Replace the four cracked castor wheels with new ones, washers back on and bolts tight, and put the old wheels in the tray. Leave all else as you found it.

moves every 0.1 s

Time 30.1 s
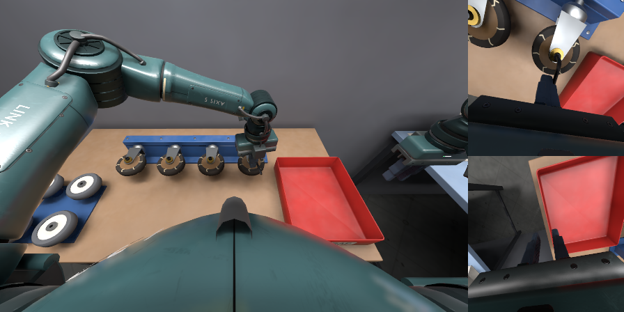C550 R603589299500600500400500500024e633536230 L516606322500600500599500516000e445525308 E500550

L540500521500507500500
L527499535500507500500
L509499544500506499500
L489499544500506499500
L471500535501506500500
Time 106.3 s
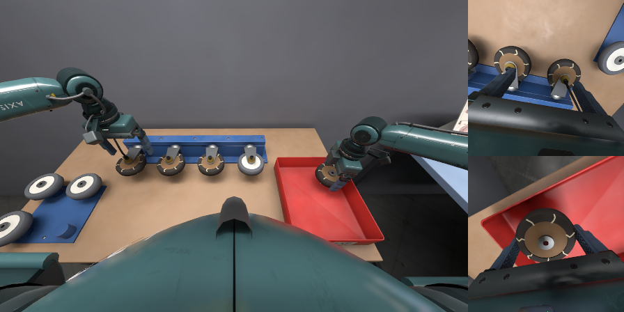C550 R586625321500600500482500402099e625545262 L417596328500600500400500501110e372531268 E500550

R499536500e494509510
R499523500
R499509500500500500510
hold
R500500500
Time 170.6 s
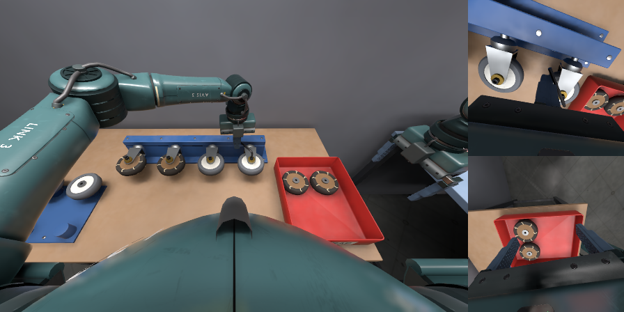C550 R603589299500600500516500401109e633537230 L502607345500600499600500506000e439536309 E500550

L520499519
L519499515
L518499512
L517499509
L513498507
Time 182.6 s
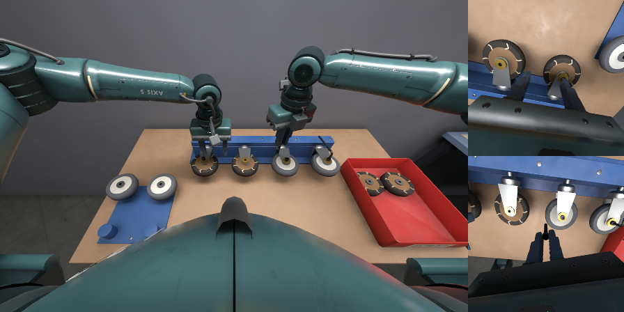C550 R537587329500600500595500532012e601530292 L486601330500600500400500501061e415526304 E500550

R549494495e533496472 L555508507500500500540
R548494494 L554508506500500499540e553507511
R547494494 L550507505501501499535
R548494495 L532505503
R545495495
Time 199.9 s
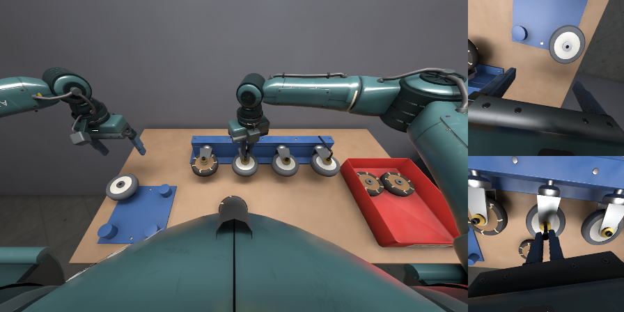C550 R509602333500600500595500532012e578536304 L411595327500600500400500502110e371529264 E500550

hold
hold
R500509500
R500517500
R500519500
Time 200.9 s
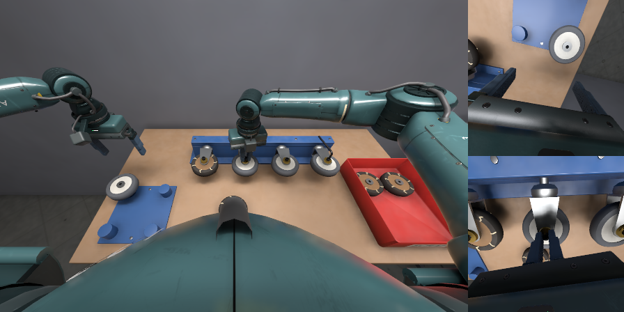C550 R509611333500600500600500510012e577542304 L411595327500600500400500502110e371529265 E500550

R500501500500553500500
R500501500500552500500
R501498500500533500500
R501495500
Re501494500
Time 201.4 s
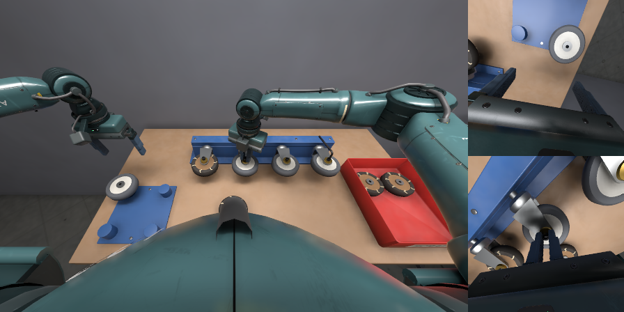C550 R509611332500600500588500452012e578542304 L411595327500600500400500502110e371528264 E500550

hold
hold
hold
R501495500500500500512
hold
hold
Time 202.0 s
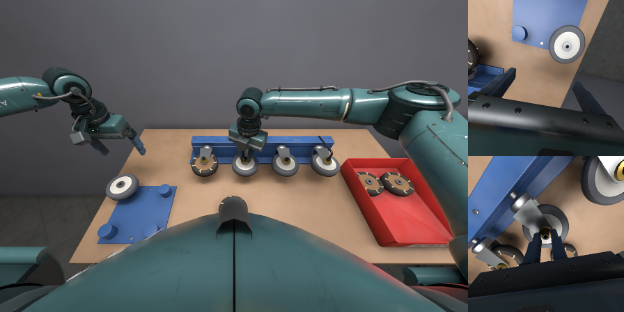C550 R509610333500600500587500451024e578541304 L411595327500600500400500502110e371529265 E500550

hold
R499496501
R499489500
R497484492501502500540
R494484478500506500540
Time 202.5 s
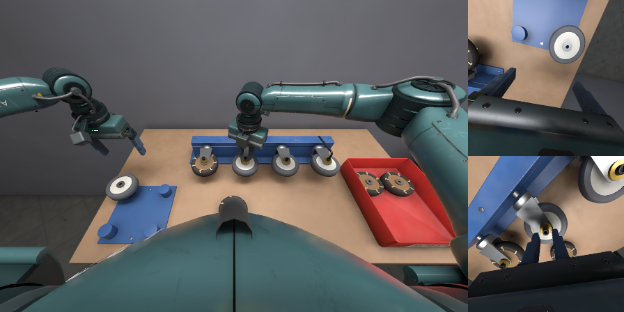C550 R508605331500600500587501451025e578539304 L411595327500600500400500502110e371529264 E500550

R492490467500509499540
R490498461500510499540
R488505459500510500540e497501501
R488510458500510500540e493504502
R489516461500510500540e492509502
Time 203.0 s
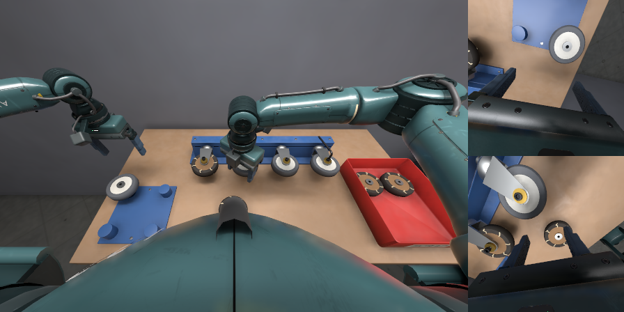C550 R502605311500600501577500436070e577539304 L411595327500600500400500502110e371529265 E500550

R490523465499510500540e489513502 Le500502500
R492530470499511500500
R493537475500511500500
R495529484500508500500
R498514492
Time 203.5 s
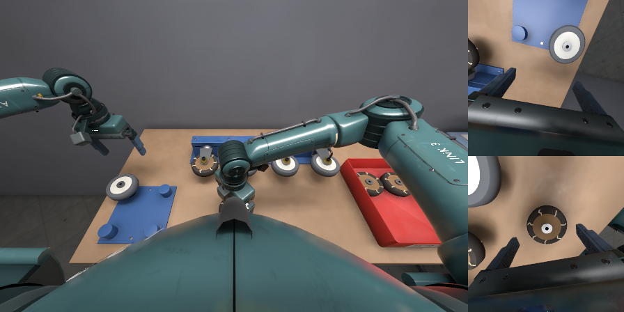C550 R498620296501600500563500423110e571548305 L411595327500600500400500502110e371529264 E500550

hold
hold
hold
hold
R498516500
R497532499
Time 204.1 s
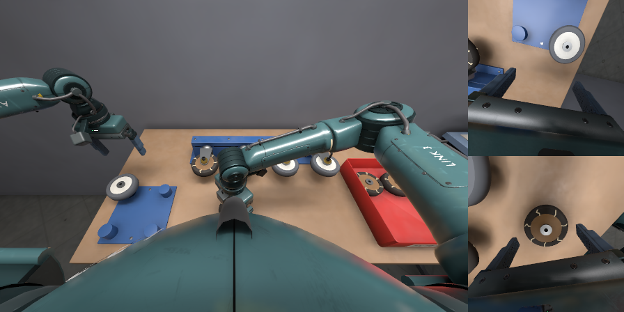C550 R497626295501600500563499422110e570550305 L411595327500600500400500502110e371529265 E500550

R498536499
R499531500500500501500
R500519500
R500508500
hold
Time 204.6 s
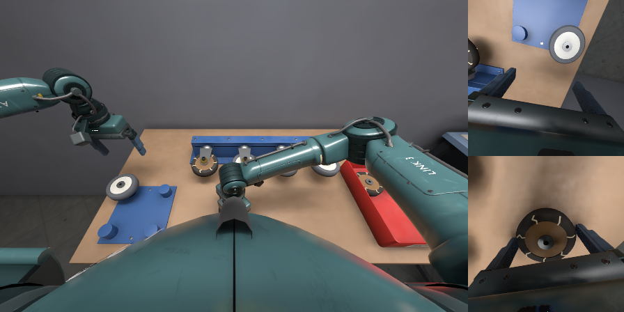C550 R497637295500600500563500422110e568558303 L411595327500600500400500502110e371529264 E500550

R500500500
R500500500500500500476
hold
R500500500
hold
hold
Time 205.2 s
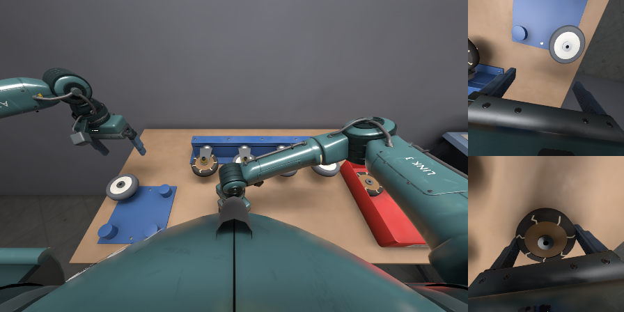C550 R497637295500600500563500422099e568558303 L411595327500600500400500502110e371529264 E500550

hold
R510482502500502500500
R522464503500505500500e525474501
R533461505500506500500
R541468506500506500500
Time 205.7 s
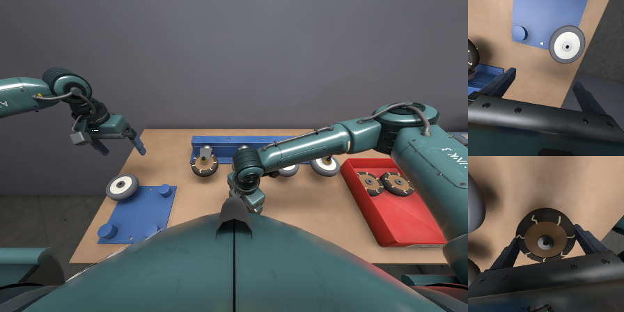C550 R508624297500600500558500418099e578550303 L411595327500600500400500502110e371529264 E500550

R544471507500506500500
R545471507500506499500
R544471507500505499500
R543472507500505500500
R546475508500506500500
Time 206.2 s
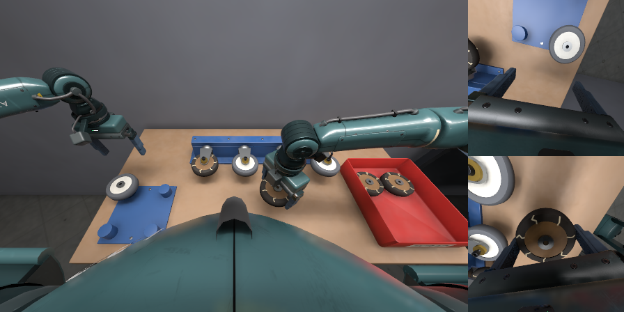C550 R532608300499600500548501413099e603539290 L411595327500600500400500502110e371529264 E500550

R547479508500506500500
R549487508500506499500e536490461
R551493508500505499500e532494459
R551498504500505500500e529499456
R553499499500506500500
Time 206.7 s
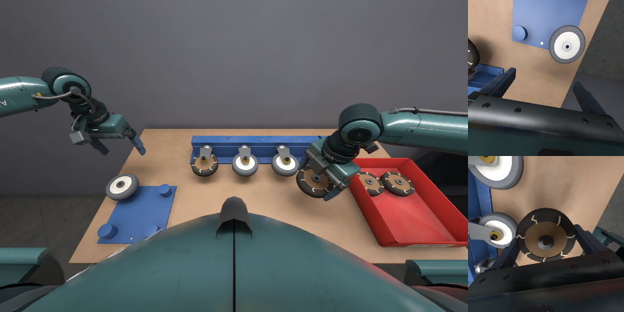C550 R560603304499600500539501408099e623535268 L411595327500600500400500502110e371529264 E500550

R552501494500506500500
R551502490500506499500
R550504488500506499500
R551505487500506500500
R551506488500506500500
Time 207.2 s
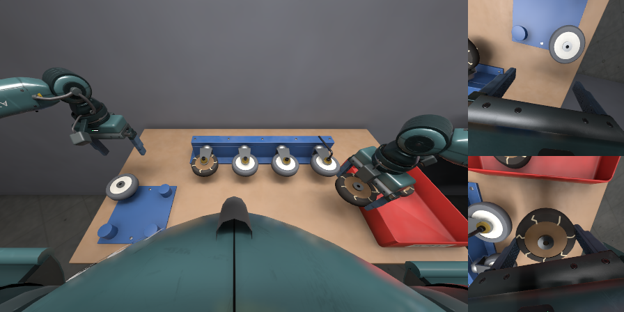C550 R588605297499600500528501404099e632538239 L411595327500600500400500502110e371529264 E500550

R550506488500506500500
R550506488500506499500
R551507488500506499500
R550507488500505500500e497504471
R548509488500505500500e497505476 Le500498500
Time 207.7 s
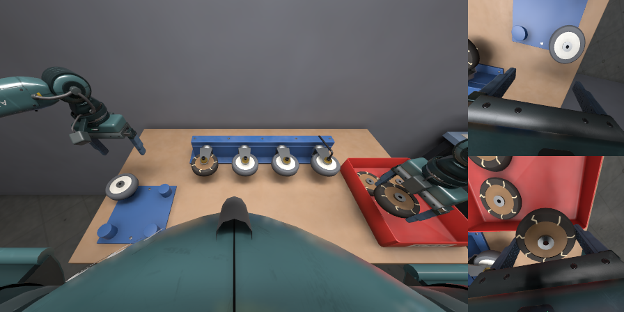C550 R616609290500600500518500402099e632538219 L411595327500600500400500502110e371529264 E500550

R540520491e498502487
R529532494500501500500e499500499
R515539497
R504537500
R499537500
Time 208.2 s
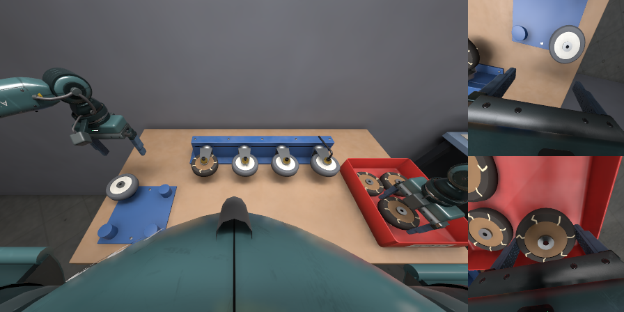C550 R627628288500600500516500401099e632539219 L411595327500600500400500502110e371529264 E500550

R499535501
R500523501
R500510500500501500510
hold
R500501499500500500500
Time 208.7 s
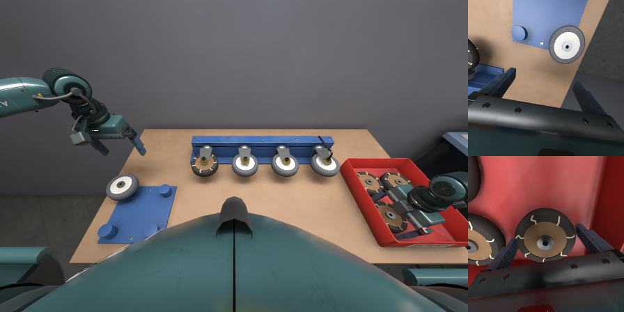C550 R627636288500600500516500401109e632539225 L411595327500600500400500502110e371529265 E500550

hold
R500500500
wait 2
R500484500
R500468500
R500461499
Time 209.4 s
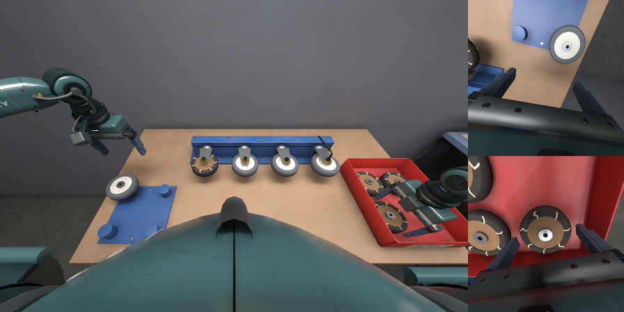C550 R627627288500600500516500401109e632539221 L411595327500600500400500502110e371529265 E500550

R498462500500500500460
R488462503500500500460e498503490
R475463507500501500460e500503498
R462474510499502500460e501502512
R453486513499502500460
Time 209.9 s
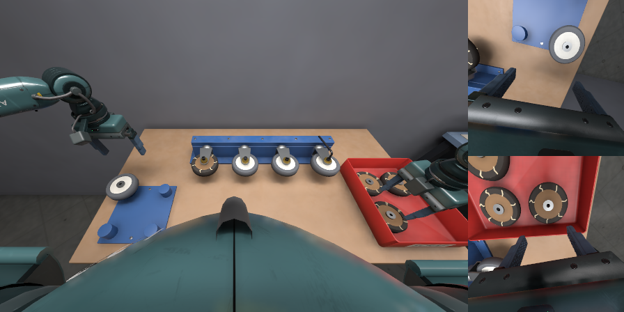C550 R614610291500600500514500401072e632539218 L411595327500600500400500502110e371529265 E500550

R449491515500501500460
R448492515500501500462
R447492514500502500500
R448493514
R448495515500502501500
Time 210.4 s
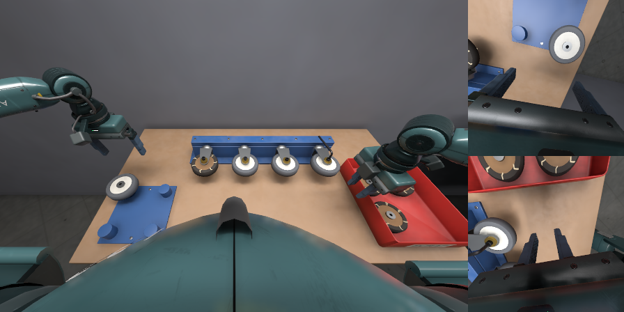C550 R585605300500600500511500401030e632538239 L411595327500600500400500502110e371529264 E500550

R448496515500502501500
R448497515500502500500e484494554 Le500501500
R448498515500502500500e478493555
R448499515e475495552
R447499515500502501500e469496551
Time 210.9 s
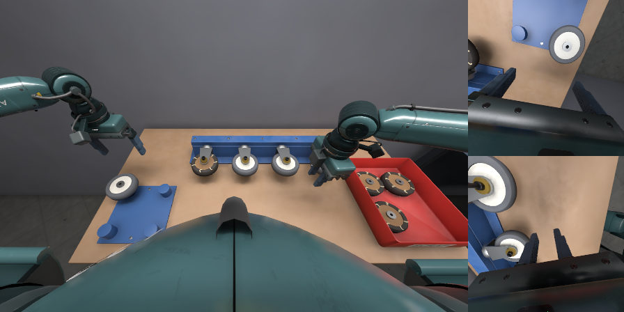C550 R557604308500600500508500400030e622535268 L411595327500600500400500502110e371529264 E500550

R447499515e464498549
R448499515500501500500
R448499515500502500500
R448498515
R448498515501501501500e456498531
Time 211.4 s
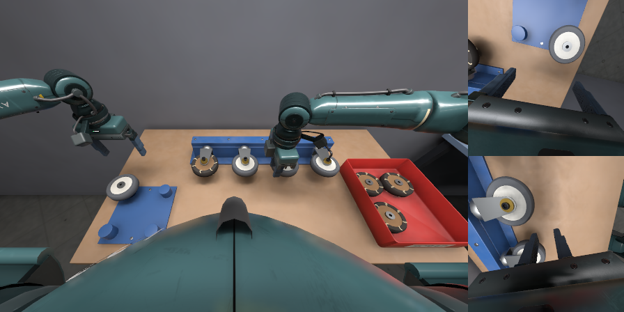C550 R528604317500600499505499400030e601536292 L411596327500600500400500502110e371529264 E500550

R448499515501502501500
R448499515
R448499515500501500500
R447499515500502500500
R447498515
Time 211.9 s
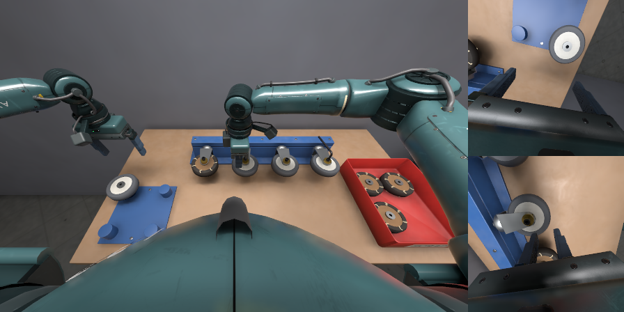C550 R499604325501600500501500400030e574537305 L411596327500600500400500502110e371529264 E500550

R448498515500501501500e448502509
R448499515501501501500e446501504
R447499515501502500500e444502500
R451499514e447503495
R470499509
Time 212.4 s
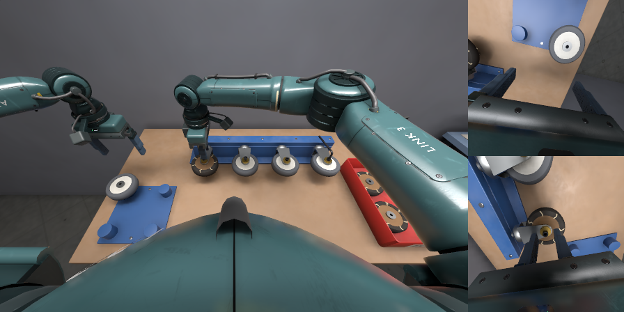C550 R472602333501600500499500400030e544537307 L411595327500600500400500502110e371529264 E500550

R491500504
hold
hold
hold
R500500500
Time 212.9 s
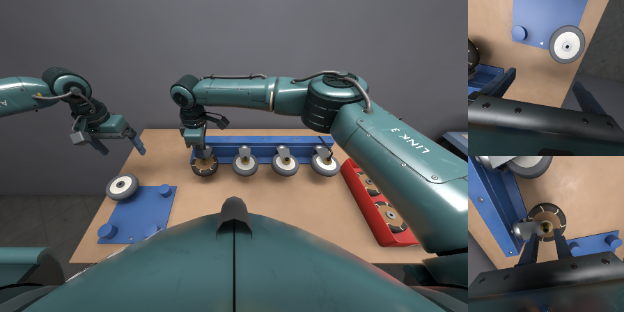C550 R471602333500600500499500400030e541538306 L411595327500600500400500502110e371529264 E500550

R500505500
R499513500
R499518500
R499516500
R500511500
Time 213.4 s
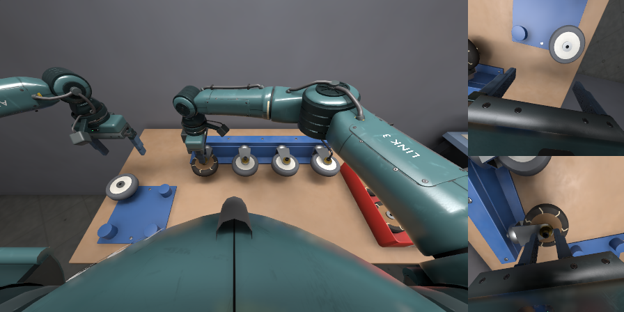C550 R471609333500600500499500400030e540541306 L411595327500600500400500502110e371529264 E500550

R500506501
R500503501
hold
hold
R500500500500501501470
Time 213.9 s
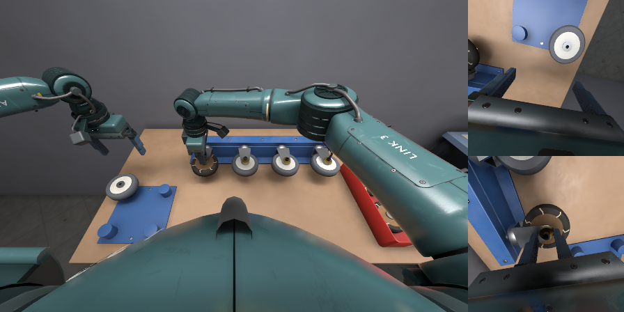C550 R471610333500600500499500400029e540542306 L411595327500600500400500502110e371529264 E500550

hold
R501500500500500500500
hold
hold
hold
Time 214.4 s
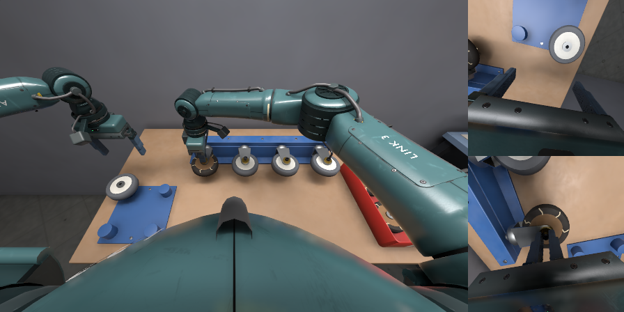C550 R471610333500600500499500400012e540542306 L411595327500600500400500502110e371529264 E500550

R500500500500488500500
R500500500500465500500
R500500501500450500500e499498500
R500500501500446500500
R500500501500445500500
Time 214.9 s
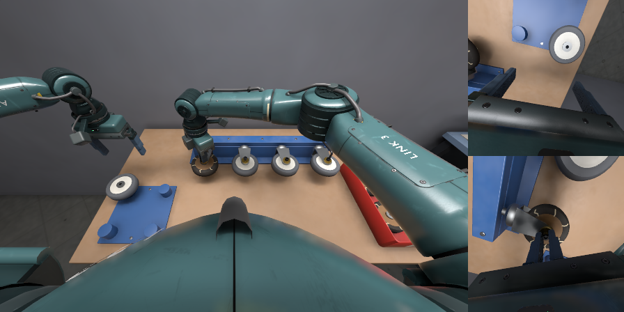C550 R471610333500600500567500426012e540542306 L411595327500600500400500502110e371529265 E500550

R500500501500445500500e499499500
R500500501501444500500
R500500501501444500500
R500500501500445500500e500499500
R499500501500445500500
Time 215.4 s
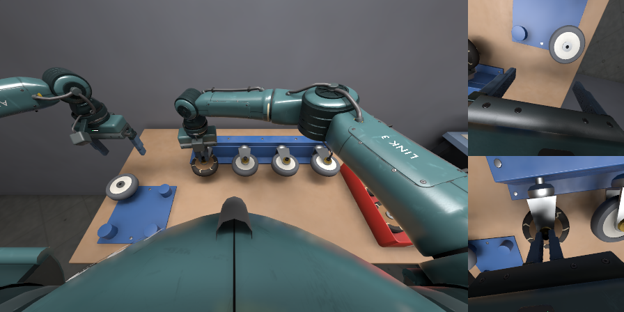C550 R471610333500600500598500521012e540542306 L411595327500600500400500502110e371529264 E500550

R499499501500457500500
R499497501500479500500
R499496501
hold
hold
hold
